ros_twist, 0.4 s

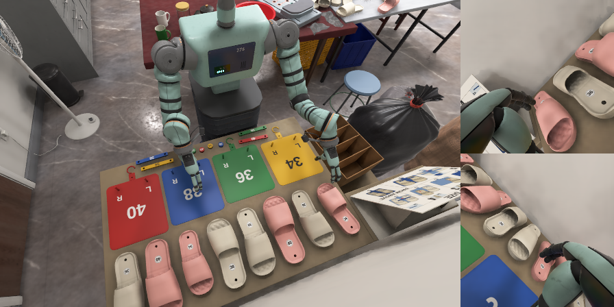R 446 -257 984, 0 0 -100, 100 0 0, 81, tips 13 -17 100, 18 95 100, 3 96 101. L 564 236 940, 10 2 -100, -99 -7 -10, 81, tips 13 17 100, 18 -93 102, 3 -94 103. Base. Camera 800 -242 1715, -48 16 -86, 31 95 0

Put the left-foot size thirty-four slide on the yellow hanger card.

right_twist: {linear: {x: 0.000, y: 0.000, z: 0.001}, angular: {x: 0.00, y: 0.00, z: 0.00}}
right_gripper: {position: 0.081}
right_thumb: {thumb_x: 0.000, thumb_y: 0.038, thumb_z: 0.009}
right_index: {index_x: 0.000, index_y: -0.023, index_z: 0.006}
right_middle: {middle_x: 0.000, middle_y: -0.015, middle_z: 0.004}
left_twist: {linear: {x: 0.167, y: 0.057, z: 0.012}, angular: {x: 0.00, y: -0.15, z: 0.12}}
left_gripper: {position: 0.081}
left_thumb: {thumb_x: 0.000, thumb_y: -0.005, thumb_z: 0.001}
left_index: {index_x: -0.001, index_y: 0.005, index_z: 0.003}
left_middle: {middle_x: 0.000, middle_y: 0.003, middle_z: 0.002}
cmd_vel: {linear: {x: 0.000, y: 0.000}, angular: {z: 0.000}}
